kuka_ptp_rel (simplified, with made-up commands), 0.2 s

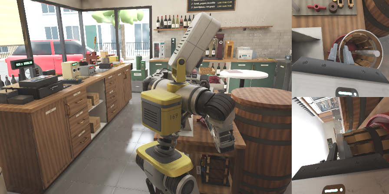R joints 31 -8 -53 78 125 46 -20, 580 112 174, 98 21 -2, -1 -1 -100, 20. L joints 94 41 -98 91 -121 77 80, 594 244 187, 50 24 -83, 42 -91 -1, 20. Torso joints 422. Base. Camera -635 -661 645, 57 77 -28, 80 -60 -2

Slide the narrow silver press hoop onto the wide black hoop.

R: GRIP(0.4)
L: PTP_REL {A1 0.40, A2 0.14, A3 0.24, A4 0.18, A5 0.34, A6 0.43, A7 -0.25}
